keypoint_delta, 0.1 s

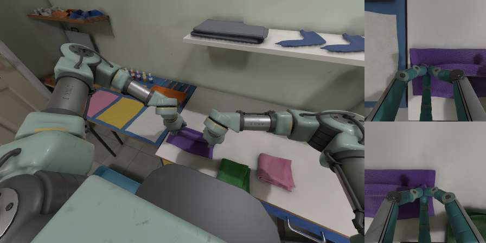R 149 522 338, 13 94 31, 62 17 -76, 5, tips 0 -14 145, 8 1 147, -9 2 147. L -30 523 414, 13 94 31, 98 -17 11, 6, tips 0 15 145, 8 0 146, -10 -2 146. Base. Head 22 48. Camera 1321, 0 75 67, 100 0 0

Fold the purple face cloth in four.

R495507488497492521513498502t500517490i471488478m529487478 L495507488513494513497498512t500482490i472511479m527512480 B500500500 E499500
